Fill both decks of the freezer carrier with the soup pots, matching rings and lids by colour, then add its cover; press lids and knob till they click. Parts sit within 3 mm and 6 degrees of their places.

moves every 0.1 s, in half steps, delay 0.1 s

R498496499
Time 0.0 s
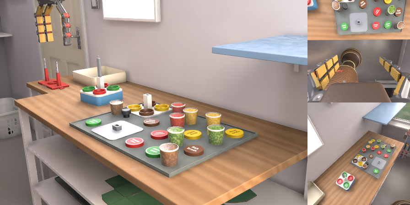C517 R426530509500600500564500423132e339405488

B502499500
B507498500
B515495500
B523493500
B530491500
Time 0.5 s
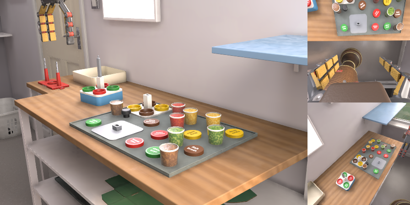C517 R429529510500600500564500423132e342406489

B536489500
R498498499 B540488500
B542487500
B542487500
B541487500
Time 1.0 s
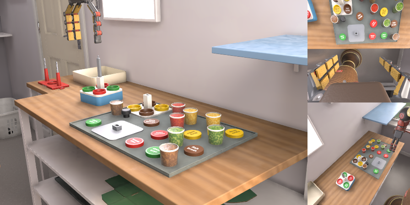C517 R448530518499600500564500423132e360406497

B539488501
B535489501
B530491500
B524493500
B516495500
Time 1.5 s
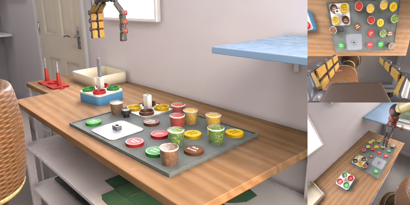C517 R465530525499600500564500423132e377405504

B508498500
hold
hold
hold
hold
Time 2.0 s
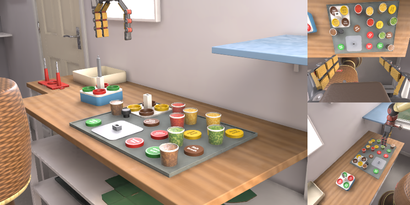C517 R467530527500600500564500423132e381405506

hold
hold
hold
hold
R505512487501496498460
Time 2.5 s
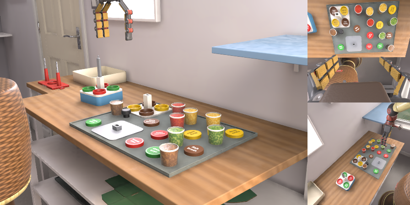C517 R468530527499600500564500423132e381406506

R516532475501492498460
R528556458500486500460
R538570448500482500500
R540580440501480498500
R542582436499478497460
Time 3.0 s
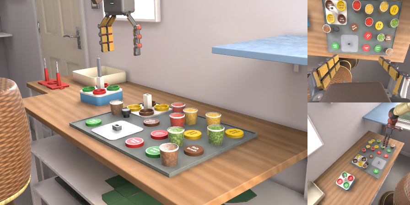C517 R473540520499600500570501429128e390409505

R540580435499478497460
R541580438499478497460
R541582438499478497500
R543582439497478496500
R541582438497478496500
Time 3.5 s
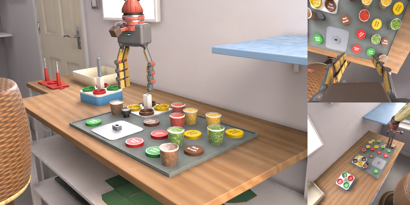C517 R485564503499600501584501445080e409419501

R540580440499480497500
R535570444498482499500
R530560453498484499500
R521544466499486497500
R514528478499490497500
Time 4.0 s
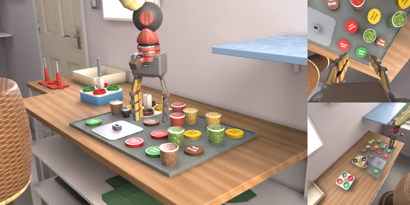C517 R495583489499600501591501460072e426433494

R507510488
hold
hold
R497496501
hold
